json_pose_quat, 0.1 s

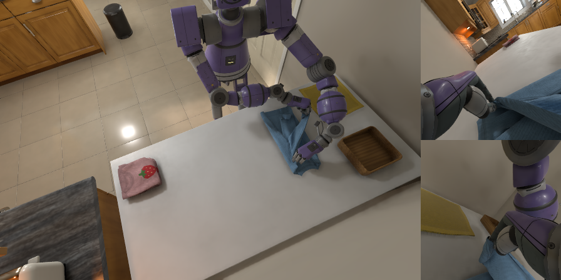R 300 365 876, 28 42 -87, 39 77 50, 0, tips 4 55 116, 20 36 116, 6 46 63, -11 43 56. L 540 239 840, 13 -28 -95, -37 88 -31, 0, tips 16 -40 123, 17 -56 125, 7 -45 63, -10 -43 56. Base. Camera 888 -149 1833, -47 -2 -88, 13 99 -9
{"right": {"position": [0.300, 0.365, 0.876], "rotation": [0.088, 0.233, 0.937, 0.243], "gripper": 0.000, "thumb": [0.004, 0.055, 0.116], "index": [0.020, 0.036, 0.116], "middle": [0.006, 0.046, 0.063], "ring": [-0.011, 0.043, 0.056]}, "left": {"position": [0.540, 0.239, 0.840], "rotation": [0.037, -0.196, 0.968, -0.152], "gripper": 0.000, "thumb": [0.016, -0.040, 0.123], "index": [0.017, -0.056, 0.125], "middle": [0.007, -0.045, 0.063], "ring": [-0.010, -0.043, 0.056]}, "base": [0.000, 0.000, 0.000]}

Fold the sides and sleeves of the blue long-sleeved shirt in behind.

{"right": {"position": [0.309, 0.381, 0.871], "rotation": [0.105, 0.201, 0.937, 0.267], "thumb": [0.018, 0.073, 0.107], "index": [0.023, 0.025, 0.109], "middle": [0.006, 0.045, 0.063]}, "left": {"position": [0.540, 0.238, 0.840], "rotation": [0.037, -0.196, 0.968, -0.153], "thumb": [0.020, -0.072, 0.106], "index": [0.022, -0.024, 0.106]}}
